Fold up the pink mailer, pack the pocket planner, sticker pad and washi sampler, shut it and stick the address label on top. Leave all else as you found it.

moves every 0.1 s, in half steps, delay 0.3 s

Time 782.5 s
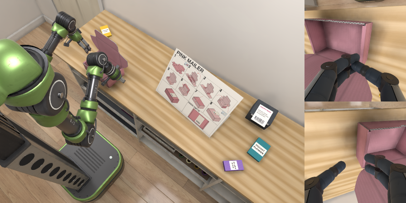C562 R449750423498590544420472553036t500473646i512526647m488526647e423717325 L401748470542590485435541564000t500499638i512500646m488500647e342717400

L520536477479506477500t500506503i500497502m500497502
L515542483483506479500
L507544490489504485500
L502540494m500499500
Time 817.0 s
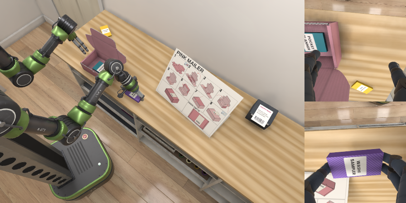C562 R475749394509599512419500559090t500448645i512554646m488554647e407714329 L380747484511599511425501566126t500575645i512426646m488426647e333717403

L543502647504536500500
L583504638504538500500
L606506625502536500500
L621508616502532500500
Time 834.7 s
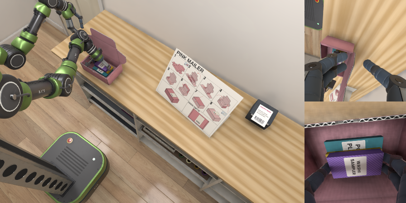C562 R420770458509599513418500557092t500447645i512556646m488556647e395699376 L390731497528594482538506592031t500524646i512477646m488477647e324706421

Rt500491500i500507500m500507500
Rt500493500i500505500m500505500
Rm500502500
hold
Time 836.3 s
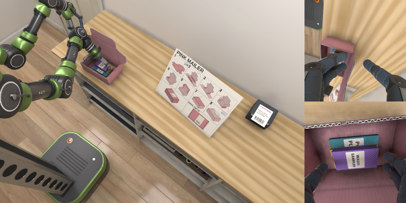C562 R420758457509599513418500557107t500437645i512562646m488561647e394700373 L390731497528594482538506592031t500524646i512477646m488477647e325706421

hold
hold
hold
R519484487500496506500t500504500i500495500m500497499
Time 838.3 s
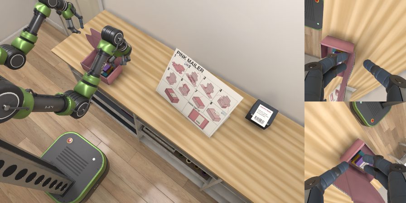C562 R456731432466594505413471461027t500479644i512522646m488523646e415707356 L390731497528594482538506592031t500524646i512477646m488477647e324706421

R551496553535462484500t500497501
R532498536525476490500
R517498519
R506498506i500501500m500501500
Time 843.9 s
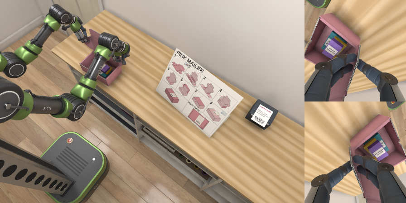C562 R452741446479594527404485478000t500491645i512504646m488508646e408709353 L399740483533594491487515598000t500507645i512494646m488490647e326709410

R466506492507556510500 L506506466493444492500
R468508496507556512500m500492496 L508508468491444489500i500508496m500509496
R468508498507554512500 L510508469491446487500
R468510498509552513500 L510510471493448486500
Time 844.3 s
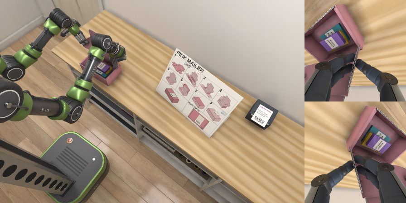C562 R448741445484592535402482504000t500491644i512505646m488508646e405711350 L399741479538593497461518590000t500507645i512493647m488491646e326711406

R468512498511548513500 L510512471493452486500
R470512498513544511500 L508512472495456484500t500490496i500511496m500508497
R474514496516536507500t500509497i500490496m500493497 L506514474499466484500
R476516492518526503500 L504516476503474482500
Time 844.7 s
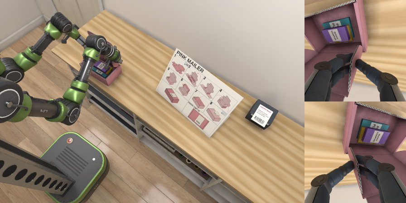C562 R443742445491589544410474534000t500492644i512506647m488507646e402712349 L401742474544589507436526572000t500507644i512492647m488492646e325712403

R479520489522516497500 L498520476511484483500
R481524485523508491500 L494524476517492481500i500512494m500507497
R481528483525502486500i500488494 L490528475521500483500
R483532481523496481500 L489532477525504484500
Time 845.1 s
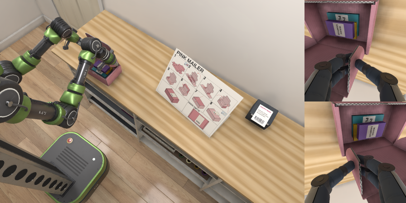C562 R440743444498584553418468547000t500492644i512507647m488507646e399714343 L401743471550585517427532560000t500507644i512491648m488492646e321714399

R485534481523492479500 L489534479527508486500
R487536481525490478500 L487536481531510486500
R487538481526490476500 L487538481531510486500
R489538481526490476500 L487538481531510486500t500491496i500514493
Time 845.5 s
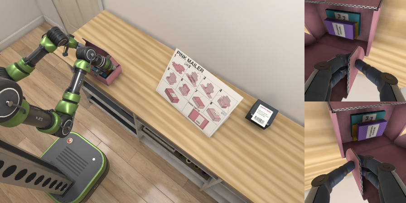C562 R438747441506577564415470543000t500492644i512507647m488507646e395716332 L399747468558577528429530564000t500506644i512491647m488492646e312716391

R489530485519492479500 L491530483527508488500
R493520492513494487500 L495520490
hold
hold
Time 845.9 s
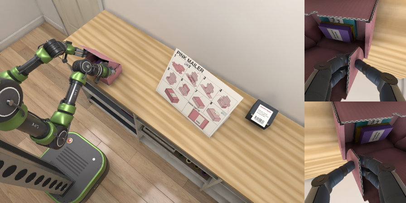C562 R437751438511567573410476536000t500492644i512507647m488507646e391717320 L397751466564568536434524571000t500506644i512491647m488492646e302717383

hold
hold
Rt500506497i500490495m500496498
Rt500502499i500497498m500499499
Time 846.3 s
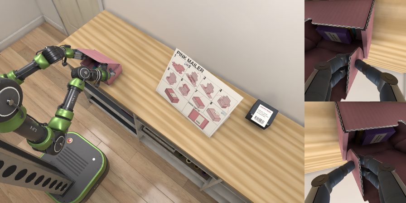C562 R436753438513563576409478534000t500491644i512507647m488507645e391717318 L397753465566564539435522573000t500506644i512491647m488492646e300717382

Rt500499500i500501500m500501500 Lt500492497
Rt500498500i500502500m500502500
Rt500497500i500503500m500503500
R498502500t500496500i500504500m500504500
Rt500486501i500514500m500513501
Rt500476500i500521499m500520501
Rt500468499i500523500m500525501
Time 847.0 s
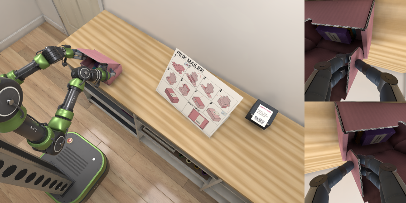C562 R436753438513564576409478534004t500488644i512510647m488509645e391717318 L397753465566564539435522573000t500506644i512491647m488492646e300717382

Rt500472499i500527499m500528500 L502504496
Rt500482501i500522500m500523500
Rt500492501
Rt500498501
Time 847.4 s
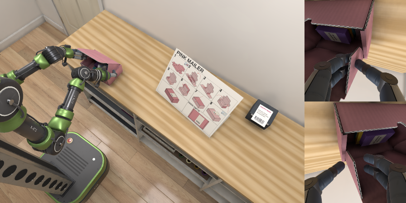C562 R436754438513564576408478534053t500461645i512531647m488531647e391717318 L397753465566564539435522573000t500506644i512491647m488492646e300717382

hold
Lt500493497i500515492
hold
R498496496
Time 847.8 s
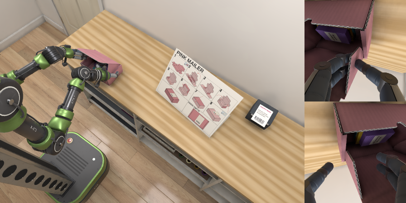C562 R436753438513564576408478534084t500449646i512549647m488550647e391717318 L397753465566564539435522573000t500507644i512491647m488492646e300717382

R492478475
R487458453500500502500
R500452434497498516500
R525458425492496532500
R555474425487494551500
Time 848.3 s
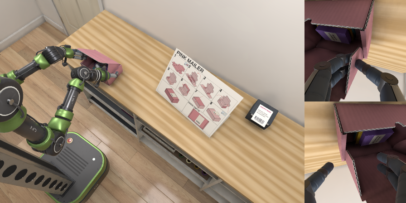C562 R435751435512564576409478534084t500449646i512549647m488550647e390717315 L397753465566564539435522573000t500507644i512492647m488492646e300717382

R573488431484492567500
R572496446481490577500
R558498464481488583500
R541498487481486585500
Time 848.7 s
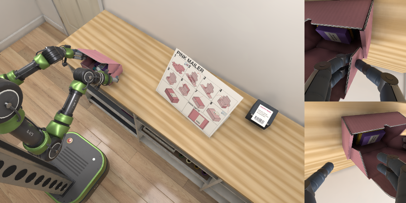C562 R441746424496569572415459534084t500449646i512549647m488550647e389717315 L397753465566564539435522573000t500507644i512492647m488492646e300717382

R528498504481488585500
R521500519479488585500
R516502527479488585500
R512502533479488585500
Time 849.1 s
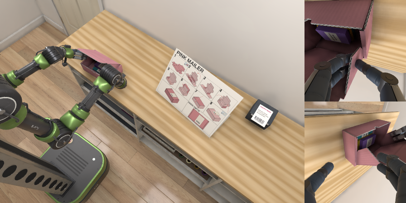C562 R448747420455564562443426536084t500449646i512549647m488550647e401716330 L397753465566564539435522573000t500507644i512492647m488492646e300717382

R508504533479488583500
R502504532479490581500
R496506528481490577500
R476506531484494559500
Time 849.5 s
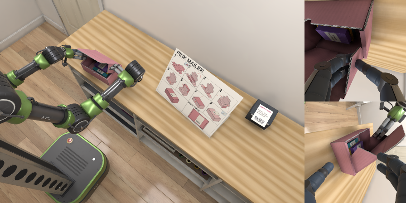C562 R450747425426542552480412542084t500449646i512549647m488550647e420709345 L397753465566564539435522573000t500507644i512492647m488492646e300717382

R454506537490496535500
R448506533495498516500
R463504522
hold
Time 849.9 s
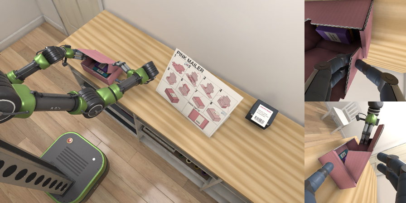C562 R447748430414521547505413548084t500449646i512549647m488550647e433699356 L397753465566564539435522573000t500507644i512492647m488492646e300717382

hold
hold
R483502511
R466502524
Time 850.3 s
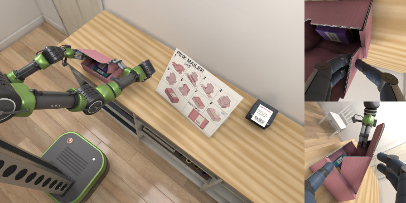C562 R443748432414520546506413549084t500449646i512549647m488550647e431699358 L397753465566564539435522573000t500507644i512492646m488491646e300717382

R454502533 L500504498
R452502531
R467506522
R481510511
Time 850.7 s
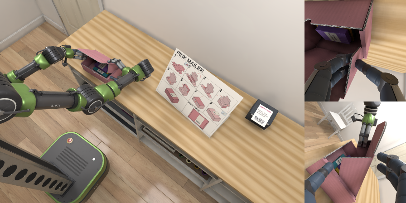C562 R439749435414520546506413549084t500449646i512549647m488550647e430700358 L397753465566564539435522573000t500507644i512492646m488491646e300717382

R494514504
R498516500
R498514500
hold
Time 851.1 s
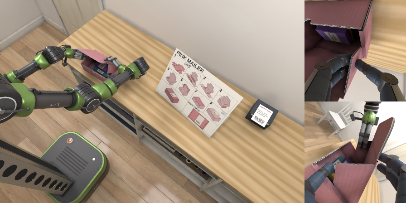C562 R435750438414520546506413549082t500450646i512549647m488550647e428700360 L397753465566564539435522573000t500507644i512492646m488491646e300717382

Rt500494499
Rt500492499
Rt500490499
Rt500489499
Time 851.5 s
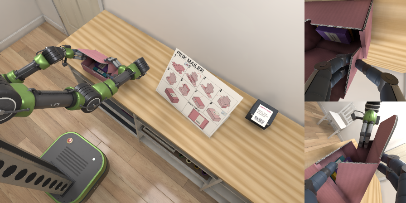C562 R435751438414521546506414550078t500455646i512551647m488550647e429699360 L397753465566564539435522573000t500507644i512493646m488491646e300717382

Rt500488499 Lt500496499i500507496m500504498
Rt500487499 Lt500499500i500500501m500501500
R498508500t500486499 Lt500502500i500498500m500499500
Rt500486499 Lt500503500i500497500m500497500
Rt500485498 Lt500504500i500497499m500496500
Rt500485498 Lt500508500i500492500m500492500
Rt500484498 Lt500514500i500489500m500490500
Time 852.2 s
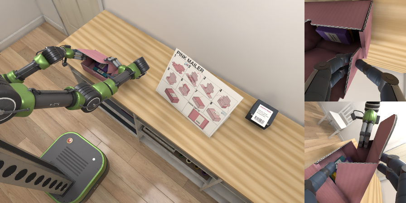C562 R435750438414521546506414551080t500453646i512550647m488550647e429699360 L397753465566564539435522573004t500510645i512490647m488489646e300717382

Rt500484498 Lt500511500
Rt500483498 Lt500506501i500494500m500495500
Rt500483497i500499499
Rt500482497
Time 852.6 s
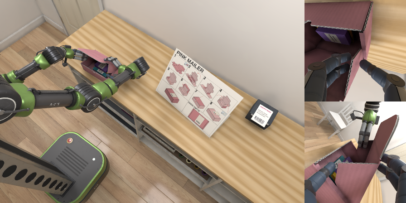C562 R435750438414521546506414551081t500452646i512551647m488550647e429699361 L397753465566564539436522573024t500522645i512481647m488481646e300717382

hold
Rt500482497i500499500 L486488493
Rt500482497 L465468480
Rt500481497 L446444466495490492500
L438424460483472477500
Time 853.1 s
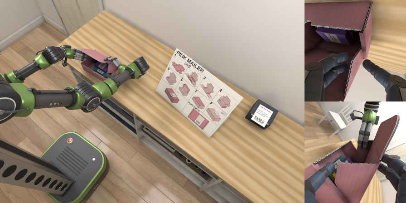C562 R435750439414521546506414551082t500451646i512550646m488550647e429699361 L397753465566564539436522573028t500523646i512478647m488479646e300717382

Rt500481496i500498501 L444412462471452460500
Rt500481496 L456408469461436445500
Rt500481496 L471410476456428439500
Rt500480496 L489414483452424435500
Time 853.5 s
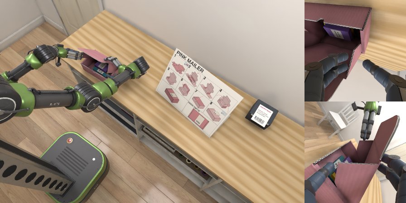C562 R435750439414521546506414551083t500450646i512550646m488550647e429699361 L387741459568559543429538560028t500523646i512478647m488478646e292717377

L511414481452422435500
L540412476452422435500
L566414466452422435500
L589424458452422435500
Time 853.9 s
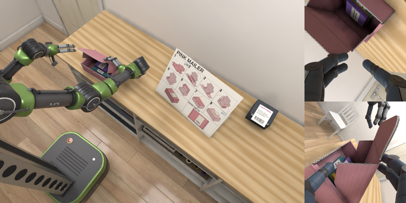C562 R435750439414521546507414551083t500450645i512550647m488550647e429699361 L385728457567549556431569521028t500523646i512478647m488478646e292717377

Rt500480496 L611444451458432443500
L630466448467448456500
L633486452480468473500
L625498458489484485500
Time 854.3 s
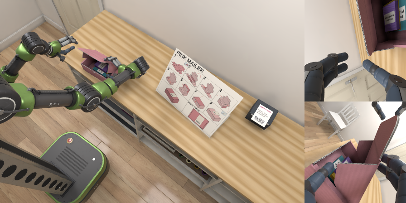C562 R435750439414521546507414551083t500450645i512550647m488550647e429699361 L397715451556544571460589477028t500523646i512478647m488478646e305717384

L594504470
L555504482
Rt500479496 L524502494
Ri500498500
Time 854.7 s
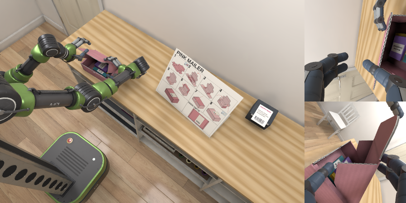C562 R435750439414520546507414551083t500450645i512550647m488550647e429699361 L417714444550544575475590464028t500523646i512478647m488478646e320715388

hold
hold
L500500500
hold
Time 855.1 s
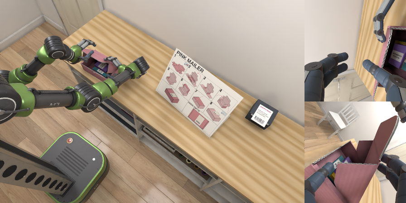C562 R435750439414520546507414550084t500449646i512550647m488550647e429699361 L420714443551544574475590464028t500523646i512478647m488478646e323715388

hold
L500502502
Ri500499500
hold
Ri500499499
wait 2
Rt500479495 L504514502498500502500
L504530502494500504500
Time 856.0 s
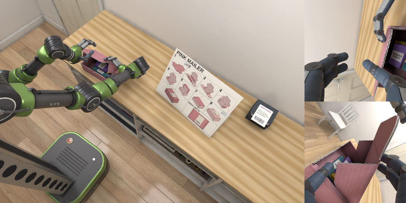C562 R435750439414521546507414551084t500449646i512550646m488550647e429699361 L420715443551544574475590464028t500523646i512478647m488478646e322715388

Ri500499501 L495550488494498506500
L480564469
L474566460496500504500
Ri500501500 L476564464496500504500
Ri500501500 L483560477494500504500t500503500
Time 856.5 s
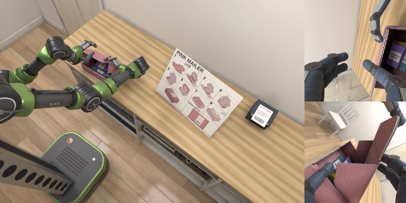C562 R435750439414521546507414551084t500449645i512550646m488550647e429699361 L420719443550547573474588461027t500522646i512478647m488478646e321715388

L489560485494500504500
L493560492494500504500t500505501
L496560496t500506502
L500556500500500500500t500506502
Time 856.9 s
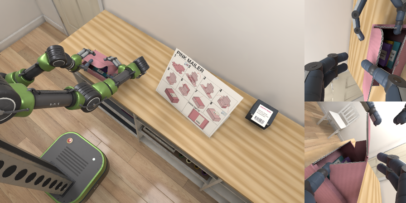C562 R435750439414521546506414550084t500449645i512550647m488550647e429699361 L416729437548549572473587459024t500519644i512478647m488478646e315716386

L504554504504500498500t500506502
L507550510508502495500t500507502
Rt500480496 L509546515510502495500t500508502
L513538521510502495500t500510502
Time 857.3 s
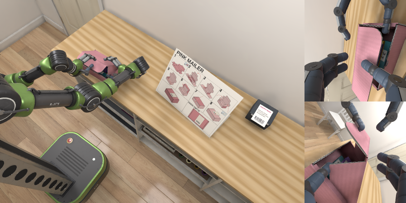C562 R435750439414521546506414550084t500449645i512550647m488550647e429699361 L416738437548551572472586458024t500520645i512478647m488478646e313716385

L516528525510500495500
L518518527510500493500t500509502
L518512527
L513508519506500496500t500504501
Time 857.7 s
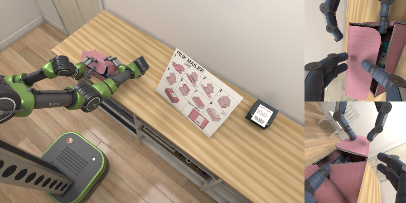C562 R435750439414521546506414550084t500449645i512550647m488550647e429699361 L417744439550546573474589462028t500523645i512478647m488478646e312717385

L507506512t500497499i500502500m500502500
L498496500498500502500t500492498i500505499m500505499
L491482489492500505500t500488496i500508498m500508498
L487462481485500509500t500488497i500509498m500509498
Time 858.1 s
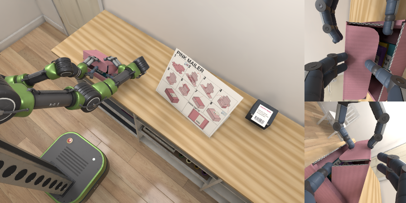C562 R435750439414521546506414550084t500449645i512550647m488550647e429699361 L419745442551541576477591466033t500527646i512477646m488477646e312717385

R498512496 L485448479485500511500t500493498i500506498m500506498
R498500496 L489456483t500508503i500495501m500495501
R500488496 L495472490494500506500t500512504i500493502m500493502
R500480494 Lt500513504
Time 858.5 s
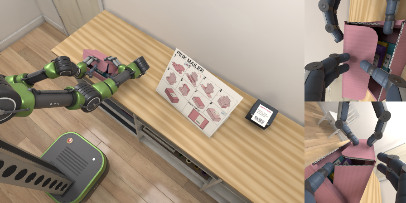C562 R435750439414521546506414550084t500449645i512550647m488550647e429699361 L418742440550546574475589462013t500514642i512484645m488484645e313717385

R501478492t500484497 Lt500510503
R499492492t500490498
R498506494500498498500t500496499 Lt500505501
R500514494496494494500t500501500 Lt500503500
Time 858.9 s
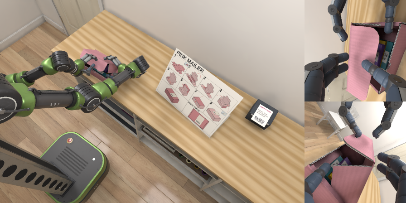C562 R435748439414520547507414550094t500439644i512550647m488550647e428700359 L417737439549550572472587459028t500523646i512479646m488479646e314716386

R502512494491490485500t500503501
R504508496487488479500t500503501 Lt500500499
R506504496485486477500t500502500 Lt500499500
R506510496489490483500t500501500
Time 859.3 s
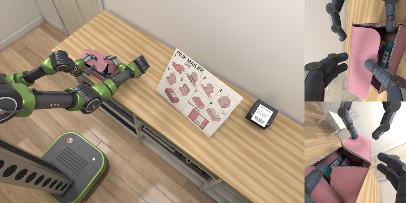C562 R435748438413522545505414550094t500439644i512550647m488550647e428700360 L417737438549550572472587459032t500527647i512478646m488478647e314716386

R504516496t500501500 L498500500t500498500
R500524496t500501500
R500528496t500501500i500496500m500497500 Lt500498500
Rt500504500i500491500m500494500
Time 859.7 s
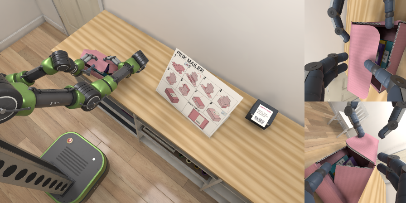C562 R436749438414533538493418556087t500446646i512551647m488550647e428698362 L417737439548550572472587459030t500526646i512478647m488478647e314716386

R498520500t500502500m500493500 Lt500499500
Rt500496500i500494500m500497500
R498510502502500498500t500500499i500489500m500493500
Ri500489500 Lt500500499
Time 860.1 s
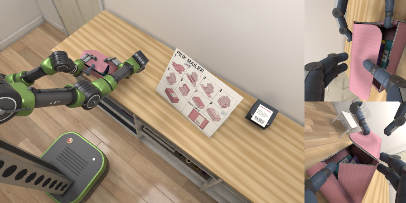C562 R436752437414534537492418557071t500459646i512550646m488545647e429697363 L417737438548550572472587459028t500523646i512478647m488478647e314716386

Rt500497500i500490500
Rm500497500
Rt500496501i500492501m500498500
hold
